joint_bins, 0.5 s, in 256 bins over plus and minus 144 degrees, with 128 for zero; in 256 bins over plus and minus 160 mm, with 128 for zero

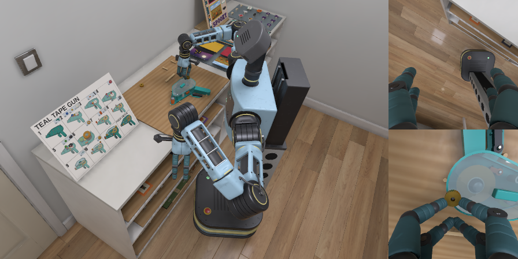R joints 73 101 -79 122 -90 83 132, 343 -427 66, 0 0 -100, 35 94 0, 14, tips 18 -15 129, 19 15 129, -19 5 130, -19 -4 130. L joints 168 85 -131 127 -61 116 -43, 303 329 274, 0 0 -100, 0 -100 0, 112, tips 19 66 131, 19 -66 131, -19 -66 131, -19 66 131. Torso joints 624. Base. Camera 278 882 1064, -1 -66 -75, -100 -5 6

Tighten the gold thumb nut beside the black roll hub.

128 128 128 128 128 128 131 1 128 128 128 128 128 128 128 128 128 128 128 128 128 128 128 128 128 128 128 255 128 128 128 128 128 128 128 128 128 128 128 128 128 128 128 128
